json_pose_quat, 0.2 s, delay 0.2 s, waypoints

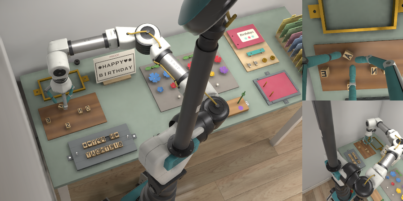R 540 146 59, 0 0 -100, -75 -67 0, 29, tips 0 -37 200, 11 6 200, -11 6 199. Base. Camera -262 499 1572, 34 -39 -86, -61 -79 11
{"arm": {"position": [0.540, 0.146, 0.059], "rotation": [0.002, -0.913, 0.408, 0.000], "gripper": 0.029, "thumb": [0.000, -0.037, 0.200], "index": [0.011, 0.006, 0.200], "middle": [-0.011, 0.006, 0.199]}, "base": [0.000, 0.000, 0.000]}

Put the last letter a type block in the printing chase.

{"arm": {"position": [0.540, 0.146, 0.043], "rotation": [0.000, -0.914, 0.405, -0.001], "gripper": 0.030, "thumb": [0.000, -0.038, 0.200], "index": [0.011, 0.007, 0.200], "middle": [-0.010, 0.006, 0.199]}}
